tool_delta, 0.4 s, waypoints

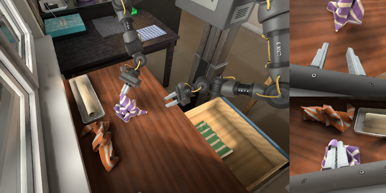R -128 664 581, -46 65 -60, -80 -2 60, 2. L 121 704 566, -77 64 -1, -1 0 100, 41. Camera 1606, -1 76 65, 100 1 0

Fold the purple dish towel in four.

R480533503519493482498
